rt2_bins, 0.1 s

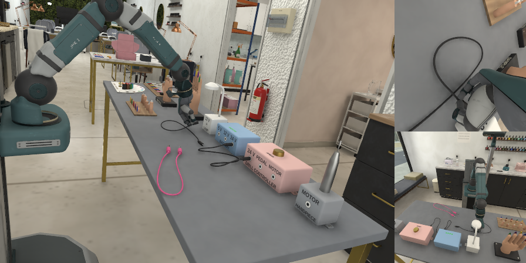R 641 -9 28, 33 -59 -74, 18 81 -56, 0, tips 16 38 106, 19 53 109, 7 45 62. Base. Camera 24 -990 396, 52 79 -32, 85 -50 14

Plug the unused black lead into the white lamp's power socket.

0 128 128 128 128 128 128 254 128 128 128 128 128 128 128 128 128 128 128 128
